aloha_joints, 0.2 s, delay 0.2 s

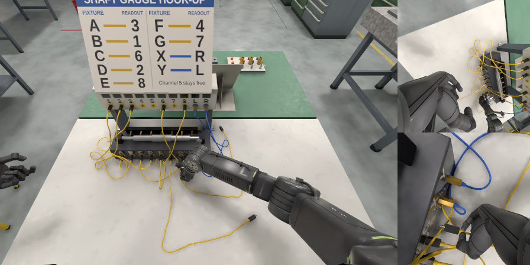R joints 37 7 -72 65 43 -55 168, 481 86 38, 34 78 -53, -22 -48 -85, 0, tips 13 29 90, 16 43 92, 5 38 53, -9 36 47, -18 35 42. L joints 78 104 -101 97 -41 62 -101, 360 440 315, 36 -92 -16, 0 -17 99, 23, tips 14 -15 91, 14 -64 92, 6 -37 62, -8 -34 55, -18 -33 50. Torso joints 940. Base. Head 0 53. Camera 127 3 752, 61 0 -80, 0 -100 0
[1.358, 1.823, -1.768, 1.699, -0.717, 1.076, -1.757, 0.29, 0.014, -0.015, 0.091, 0.014, -0.064, 0.092, 0.006, -0.037, 0.062, -0.008, -0.034, 0.055, -0.018, -0.033, 0.050, 0.646, 0.126, -1.262, 1.142, 0.757, -0.957, 2.935, 0.00, 0.013, 0.029, 0.090, 0.016, 0.043, 0.092, 0.005, 0.038, 0.053, -0.009, 0.036, 0.047, -0.018, 0.035, 0.042, 0.940, 0.000, 0.000, 0.000, -0.002, 0.919]

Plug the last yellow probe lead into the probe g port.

[1.358, 1.823, -1.769, 1.699, -0.717, 1.076, -1.757, 0.29, 0.013, -0.014, 0.091, 0.014, -0.064, 0.091, 0.006, -0.037, 0.062, -0.009, -0.034, 0.054, -0.018, -0.033, 0.050, 0.668, 0.089, -1.246, 1.034, 0.802, -0.925, 2.860, 0.00, 0.015, 0.037, 0.087, 0.018, 0.035, 0.087, 0.005, 0.038, 0.053, -0.009, 0.036, 0.047, -0.018, 0.035, 0.042, 0.940, 0.000, 0.000, 0.000, -0.002, 0.918]
